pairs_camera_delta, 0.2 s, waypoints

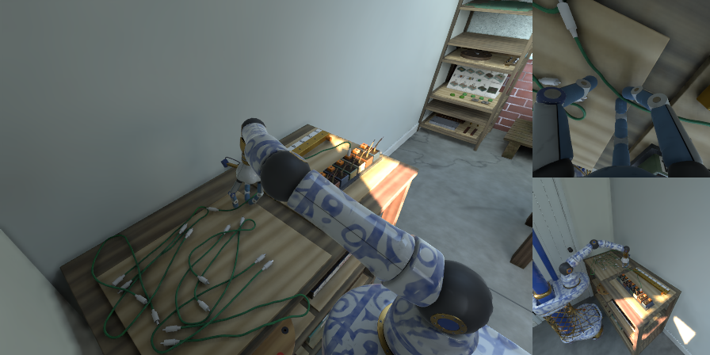R -63 74 966, -10 83 54, 79 -27 56, 29, tips 0 -47 147, 9 5 147, -10 5 147. Base. Camera 1537, -3 -78 -63

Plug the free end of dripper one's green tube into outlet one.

position x=+0 y=+2 z=+1 rotation rx=+0.1 ry=+0.0 rz=+0.5 grip=-1 index index_x=-1 index_y=+0 index_z=+0 middle middle_x=+1 middle_y=+0 middle_z=-1 | base forward=+0 left=+0 turn_left=+0.0
